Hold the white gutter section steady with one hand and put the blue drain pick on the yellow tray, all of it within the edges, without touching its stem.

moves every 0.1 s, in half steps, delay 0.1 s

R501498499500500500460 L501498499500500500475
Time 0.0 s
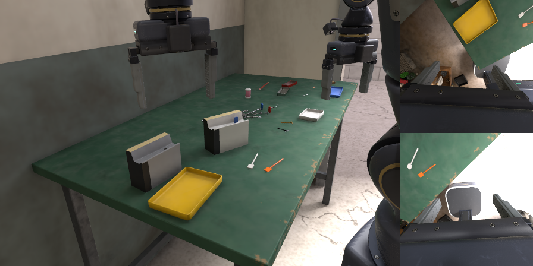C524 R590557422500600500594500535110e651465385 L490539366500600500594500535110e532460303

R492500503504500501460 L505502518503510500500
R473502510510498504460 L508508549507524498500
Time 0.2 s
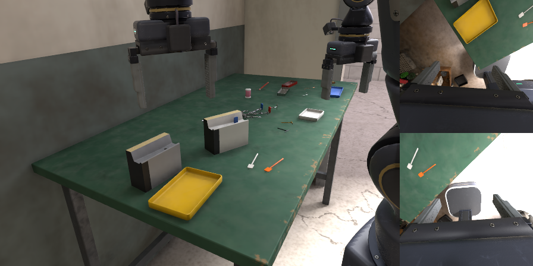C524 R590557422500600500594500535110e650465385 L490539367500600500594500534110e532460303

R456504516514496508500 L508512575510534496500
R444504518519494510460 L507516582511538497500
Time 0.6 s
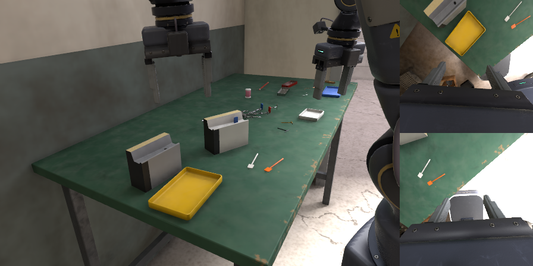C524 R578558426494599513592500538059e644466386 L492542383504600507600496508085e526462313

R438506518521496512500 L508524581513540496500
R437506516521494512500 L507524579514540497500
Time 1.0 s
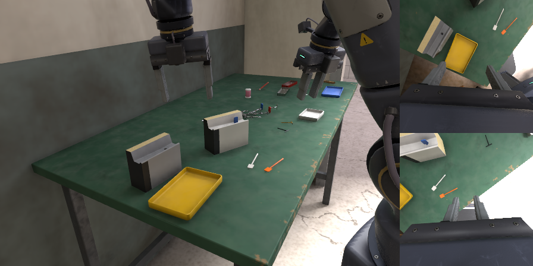C524 R567559430487596526591501541030e639467385 L493547398509599513598493482085e522465322

R438508518521494512500 L510532576513538496500
R438510518521496512500 L508532575514540497500
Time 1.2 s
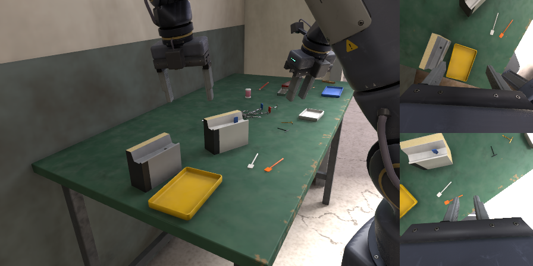C524 R560560432483593533590501543030e634467385 L494550406512598515595493469085e519468328

R441510518523496511500 L510532573513538496500
R441512518523494511500 L510534573511538497500
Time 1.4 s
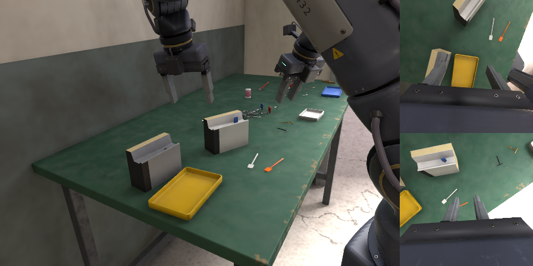C524 R554561434479589539590502544030e630469384 L495554414516597517589493455085e515472334

R442514522523494511500 L510538573511538497500
R444516523521494512500 L511538572514538497500
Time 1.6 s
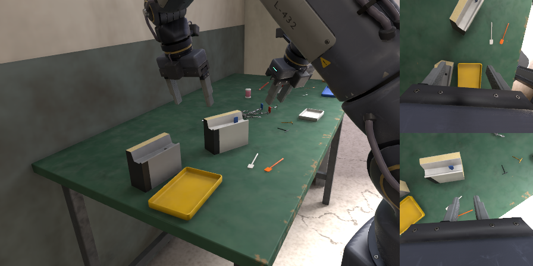C524 R546563437474584547588501547030e621471382 L496559424521596518580494441085e511479343

R447516526521496512500 L515540571513540496500
R452518526520496511500 L517540566511538497500
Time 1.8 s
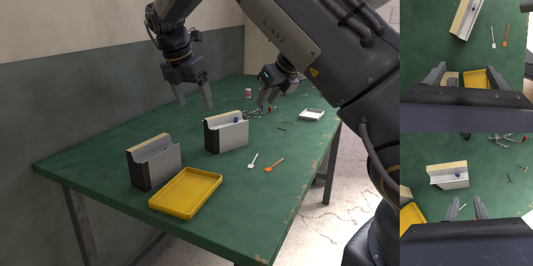C524 R541565439471581551588501548030e618472381 L496562429524595519574495432085e510482346

R458518526519496510500 L518542565511538497500
R466516523517496508500 L519542558511536497500
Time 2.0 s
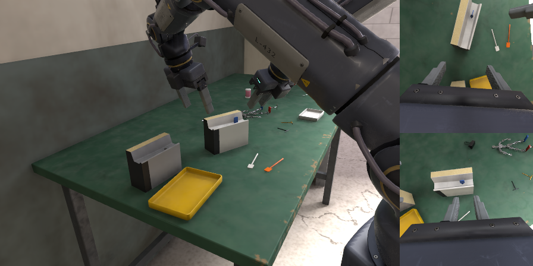C524 R535567442467575557587501550030e609476377 L498567438529594519561497421085e507492355

R479510516511496505500 L516532541510526498500
R492502506506498503500 L510516518506512500500
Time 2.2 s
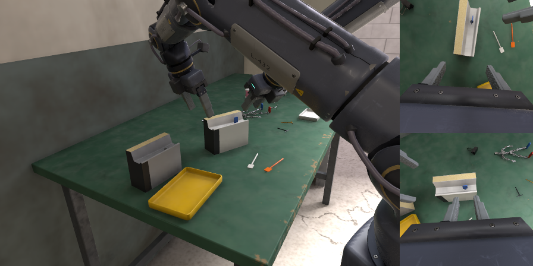C524 R533569444465572560586500551030e607477376 L500571442532593518553499415085e506495358

hold
hold
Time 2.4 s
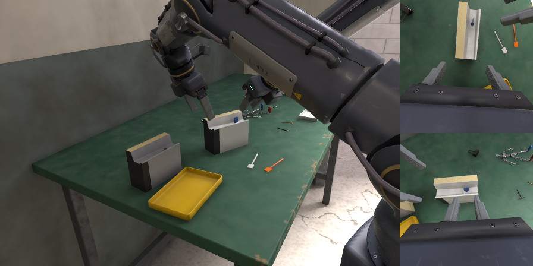C524 R532569445464571561586500551030e605478375 L500572443532593519551500414085e506498360

hold
hold
hold
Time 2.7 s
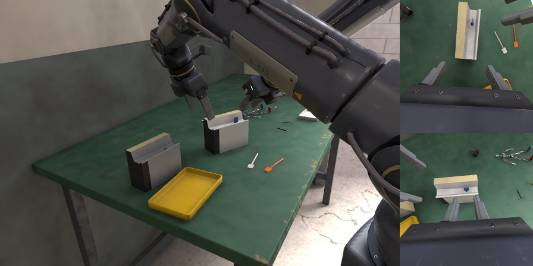C524 R532569444464571561586500551030e605478374 L500572443532593519551500414085e506498360

R506500500 L504496499
hold
R504498499 L504496499
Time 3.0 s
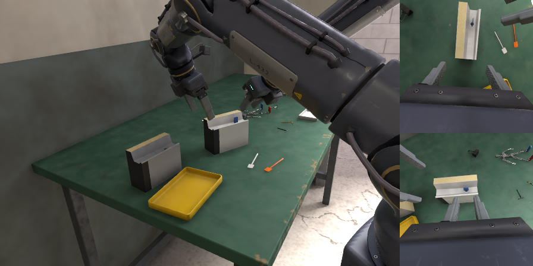C524 R533569445464571561586500551030e605478374 L500572443532593519551500414085e506498360

hold
hold
R495512511 L510524504500500500490
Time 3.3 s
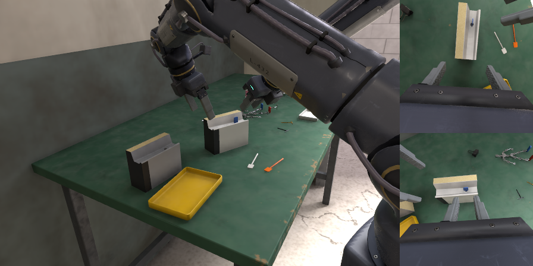C524 R532569445464571561586500551030e605478374 L500572443532593519551500414085e506498360

R486526523 L519552510
R481536531 L527574515
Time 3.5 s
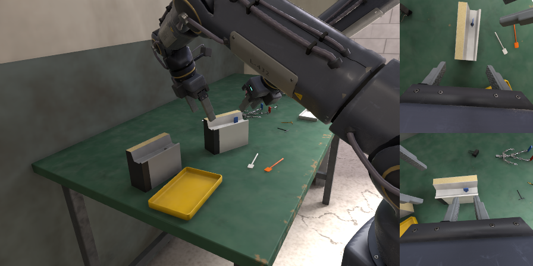C524 R532570446464571561586500551030e604479375 L502575444532593519551500414085e506498360

R482534530 L527574515
R488528524 L526562511
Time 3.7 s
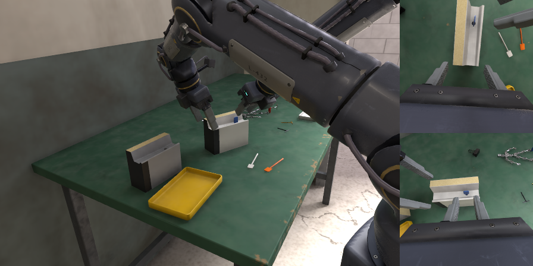C524 R529574449464571561586500551030e601483378 L504583446533593519551500414075e506502362

R490522519 L520544508
L513522504
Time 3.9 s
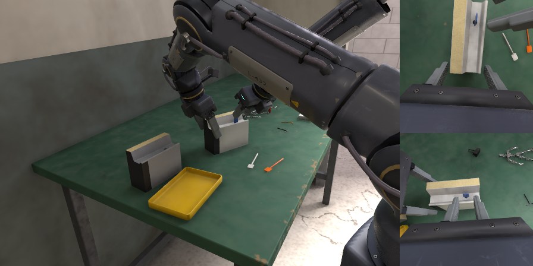C524 R528577452464571561586500551030e599486380 L506589447533593519551500414075e506505365

R500502503
L501498499
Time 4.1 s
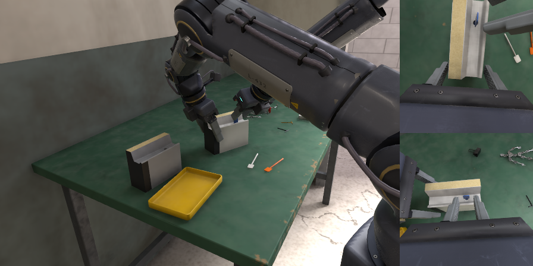C524 R527578453464571561586500551030e599488381 L507591447532593519551500414075e506506366

hold
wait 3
R503496497
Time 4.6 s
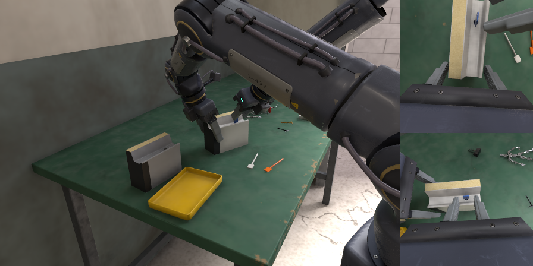C524 R527578453464571561586500551030e599488381 L507591447532593519551500414075e506506366

hold
hold
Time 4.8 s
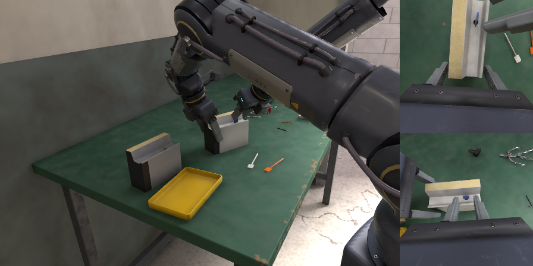C524 R527578453464571561586500551030e599488381 L507591447532593519551500414075e506506366

R501500499
hold
L501498499500500500460
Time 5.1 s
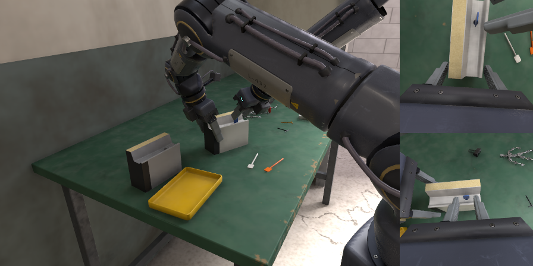C524 R527578453464571561586500551030e599488381 L507591447532593519551500414075e506506366

L503498497500500500460
L504498499500500500460
hold
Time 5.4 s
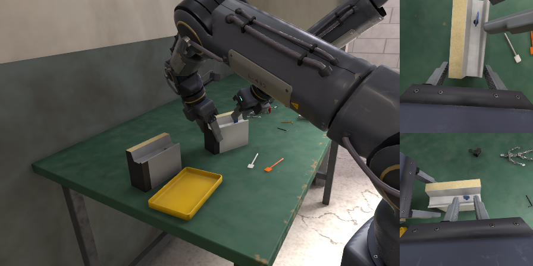C524 R527578453464571561586500551030e599488381 L507591447533593519551500414075e506506366

L503498500
L501498499500500500460
